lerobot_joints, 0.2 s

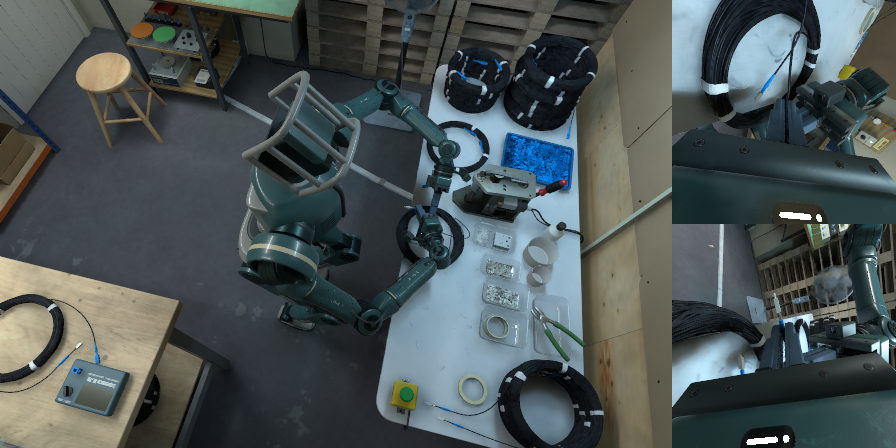R joints 48 8 -63 74 -65 63 -160, 387 166 835, -40 87 -27, -1 29 96, 5. L joints 53 62 -63 101 119 -62 25, 435 175 836, -2 -77 -63, 7 -63 77, 2. Torso joints 310. Base. Camera 276 -542 2053, -11 43 -90, 97 24 0
{"right_j1.pos": 48.0, "right_j2.pos": 7.6, "right_j3.pos": -63.1, "right_j4.pos": 74.1, "right_j5.pos": -65.1, "right_j6.pos": 62.6, "right_j7.pos": -160.5, "right_grip.pos": 4, "left_j1.pos": 52.7, "left_j2.pos": 61.8, "left_j3.pos": -63.4, "left_j4.pos": 100.7, "left_j5.pos": 118.9, "left_j6.pos": -61.7, "left_j7.pos": 25.0, "left_grip.pos": 2, "t1.pos": 310.5, "forward.pos": 0.0, "left.pos": 0.0, "turn_left.pos": 0.0}

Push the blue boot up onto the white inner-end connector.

{"right_j1.pos": 47.2, "right_j2.pos": 8.5, "right_j3.pos": -63.5, "right_j4.pos": 76.6, "right_j5.pos": -65.6, "right_j6.pos": 61.6, "right_j7.pos": -159.4, "right_grip.pos": 0, "left_j1.pos": 52.6, "left_j2.pos": 61.8, "left_j3.pos": -63.3, "left_j4.pos": 100.7, "left_j5.pos": 118.9, "left_j6.pos": -61.8, "left_j7.pos": 25.0, "left_grip.pos": 0, "t1.pos": 310.5, "forward.pos": 0.2, "left.pos": 0.0, "turn_left.pos": 0.0}
